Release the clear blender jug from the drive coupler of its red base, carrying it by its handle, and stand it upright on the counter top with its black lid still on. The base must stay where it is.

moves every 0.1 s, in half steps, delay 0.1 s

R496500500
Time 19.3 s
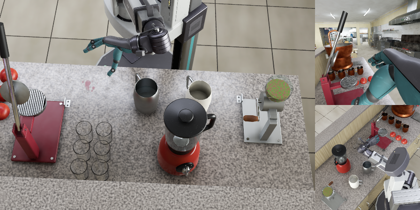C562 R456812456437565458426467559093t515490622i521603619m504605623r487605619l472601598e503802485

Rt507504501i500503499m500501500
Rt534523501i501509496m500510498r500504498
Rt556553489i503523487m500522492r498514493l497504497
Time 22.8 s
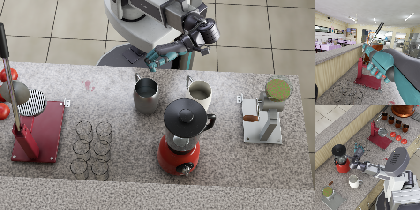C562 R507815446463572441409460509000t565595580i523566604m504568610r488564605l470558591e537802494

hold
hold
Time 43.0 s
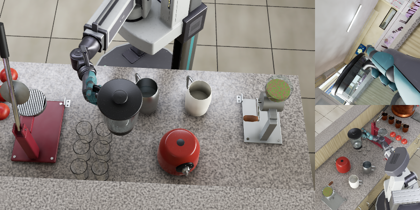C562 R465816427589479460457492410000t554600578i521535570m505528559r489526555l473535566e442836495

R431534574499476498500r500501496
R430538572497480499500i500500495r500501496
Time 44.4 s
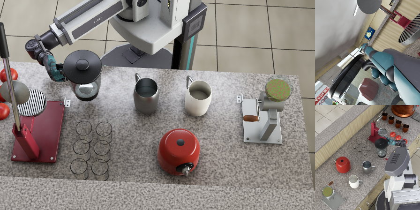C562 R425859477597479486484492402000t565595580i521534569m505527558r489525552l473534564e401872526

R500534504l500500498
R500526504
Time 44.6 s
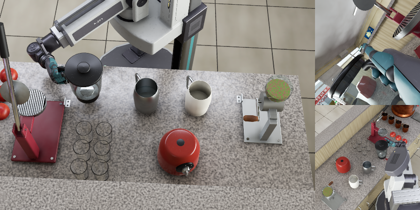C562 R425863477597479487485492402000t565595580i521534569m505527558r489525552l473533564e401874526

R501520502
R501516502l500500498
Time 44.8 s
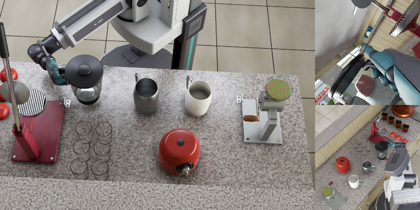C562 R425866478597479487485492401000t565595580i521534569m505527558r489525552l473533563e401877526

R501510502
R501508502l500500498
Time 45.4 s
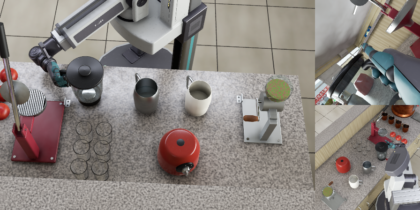C562 R426870478597479487485491402000t566595580i521533567m505527558r489525552l473532562e401880526

Rl500500498
Ri501500495l500500498
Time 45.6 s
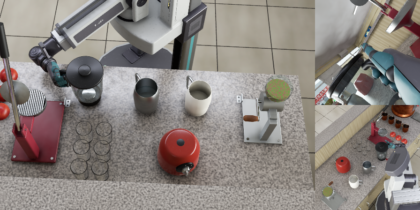C562 R426870478597479487485491402000t566595580i521533566m505527558r489525552l473532562e401880526

R499504498502500496500m500501495
R496506500i500502503m500502504r500501504l500502504
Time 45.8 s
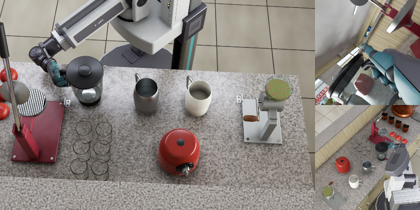C562 R425871478597479487485491402000t566595579i521532566m505527558r489525552l473532561e401880526

R492508503i500503508m500507518r500506518l500502507
R492508503i500514521m500517531r500520537l499510516
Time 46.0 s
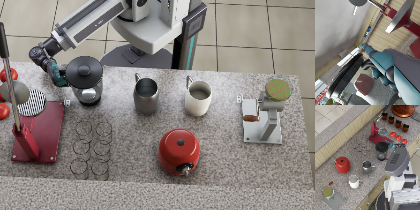C562 R425871479597478487485492402000t566595579i521533568m505528560r489526555l473533563e400881527

R494506499i500510516m500511522r500511523l500503507
R494504499i500516519m499515520r499512517l499507510
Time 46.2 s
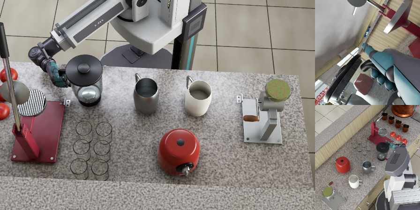C562 R424872479597478487485492402000t565595580i521537576m506534576r490531572l473535570e400881527

R491504501t499500500i500503504m499504506r499502503l500501502
R488504500501500502500i500508507m501509510r500510509l499508508
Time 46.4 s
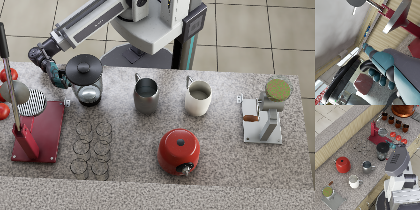C562 R424872479597478487485492401000t565596580i522545588m504543589r489539585l473538575e399882526

R489504497i500502502m501504504r500506505l499504504
R490504499499500503500i500506506m501510509r500511510l499507507
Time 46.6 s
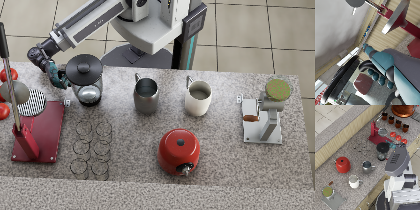C562 R423873479597479487485493401000t564596580i522550592m505548595r488545591l472543580e398882526

R489504502500500504500i500514510m500516512r500516511l499513510
R488504500501500506500m500517511r499515511l499511508
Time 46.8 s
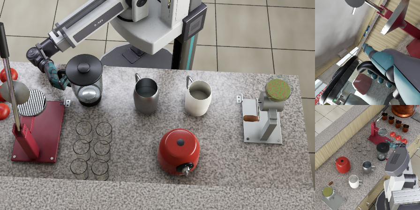C562 R422873479597480487485492401000t564596580i522553596m505554600r489551596l472547584e397882526

R489502497500500504500i501512507m500513508r499511507l499508505
R489502497500500504500l499505502
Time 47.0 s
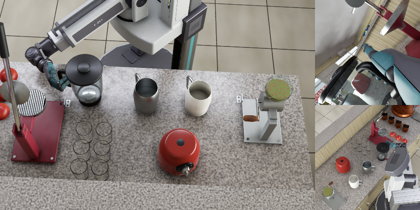C562 R421874479597482487485492401000t564596580i522562602m505563607r488560602l471554590e396882526

R486502497501500506500
R479502497501500506500
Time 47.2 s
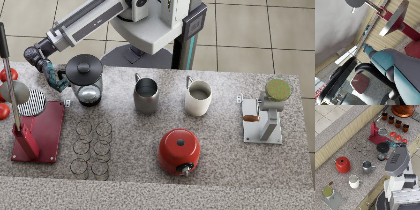C562 R420874479598483487485492401000t564596580i522567604m505569610r488565605l470557591e395881526

R475500497501500506500
R470498498501502506500
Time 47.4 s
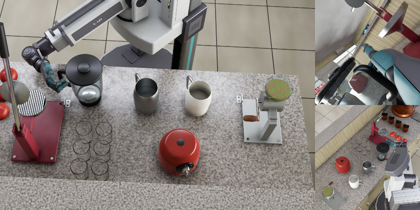C562 R418874478598486487485492401000t564596580i523568605m505569611r487565605l470559592e393881525

R465496501501502506500
R455494504501500509500
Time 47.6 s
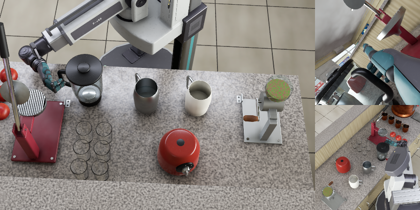C562 R414874478598489486485493401000t564596580i523568605m505570611r487565605l470559592e388879525

R450488510502500515500
R451480524504502521500
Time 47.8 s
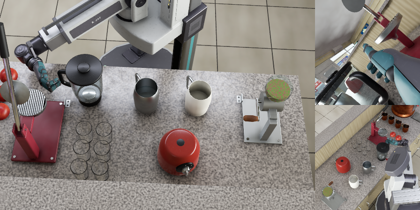C562 R411874478599492486485492401000t564596580i523568605m505570611r487565605l470559592e386878525

R456478542505504527500
R470478557507504533500
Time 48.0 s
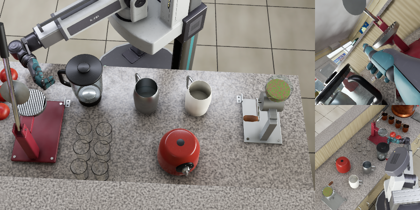C562 R404871482599503485485493401000t564596580i523568605m505570611r487565605l470559592e379870530

R483482563510504534500
R489486554511502533500
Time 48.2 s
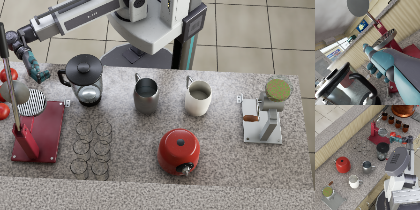C562 R401870486598513484484493401000t564596580i523568605m505570611r487565605l470559592e378866533

R490490537512500535500
R488494510512498535500
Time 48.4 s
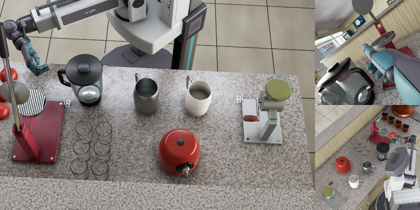C562 R400869493595526483484495401000t564596580i523568605m505570611r487565605l470559592e378859539

R487496487510498531500
R487498480510498527500
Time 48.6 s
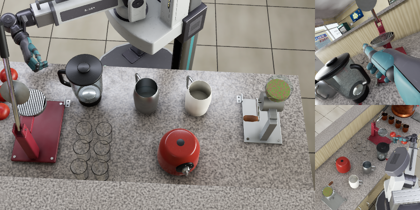C562 R399869494591539485484497401000t564596580i523568605m505570611r487565605l470559592e379853540

R488498481508498521500
R491498489505498516500
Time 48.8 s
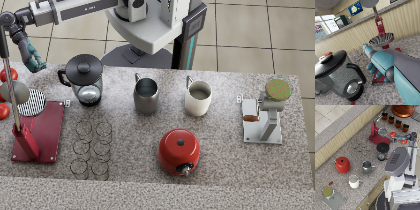C562 R397869492586549487485499401000t564596580i523568605m505570611r487565605l470559592e379849537

R495500496504498510500
R497500499
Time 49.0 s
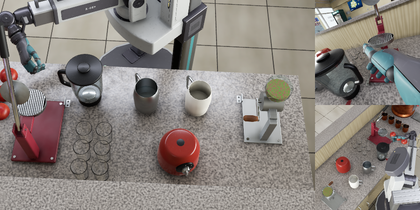C562 R396869491583555489486501401000t564596580i523568605m505570611r487565605l470559592e379846535

hold
hold
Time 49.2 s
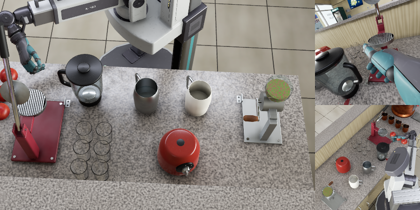C562 R396869491582556490487501401000t564596580i523568605m505570611r487565605l470559592e379845535

R498500501
hold
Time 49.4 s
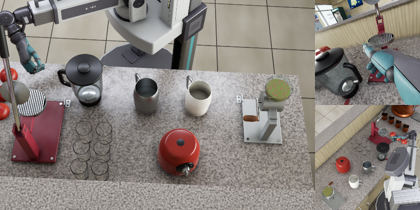C562 R396869491582556490487501401000t564596580i523568605m505570611r487565605l470559592e379845535

R500502500
hold
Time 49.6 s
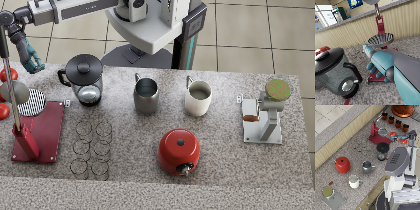C562 R396869491582556490487501401000t564596580i523568605m505570611r487565605l470559592e379845535

hold
hold
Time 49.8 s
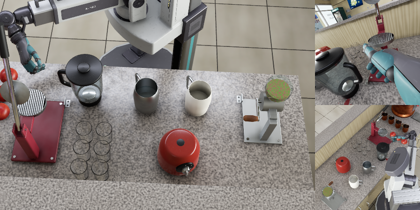C562 R397869491582556490487501401000t564596580i523568605m505570611r487565605l470559592e379845535

hold
hold
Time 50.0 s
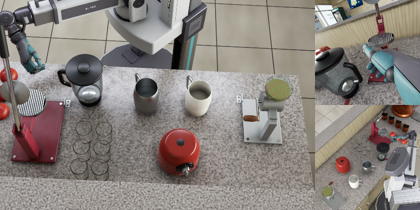C562 R397869491582556490487501401000t564596580i523568605m505570611r487565605l470559592e379845535

hold
hold
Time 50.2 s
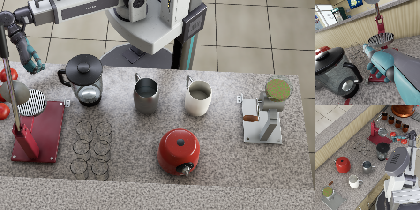C562 R397869491582556490487501401000t564596580i523568605m505570611r487565605l470559592e379845535

hold
hold
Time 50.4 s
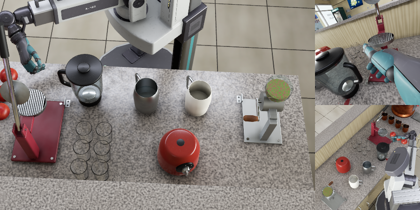C562 R397869491582556490487501401000t564596580i523568605m505570611r487565605l470559592e379845535

hold
hold
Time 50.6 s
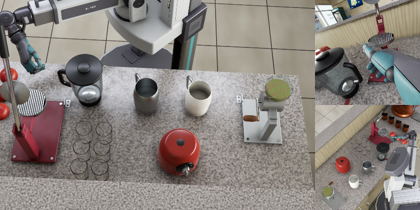C562 R397869491582556490487501401000t564596580i523568605m505570611r487565605l470559592e379845535

hold
hold
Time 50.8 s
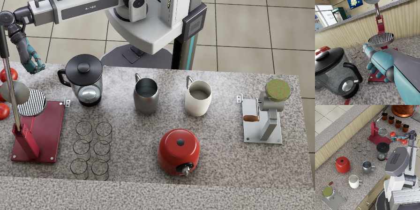C562 R397869491582556490487501401000t564596580i523568605m505570611r487565605l470559592e379845535

hold
hold
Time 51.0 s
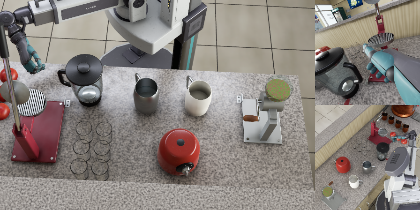C562 R397869491582556490487501401000t564596580i523568605m505570611r487565605l470559592e379845535

done
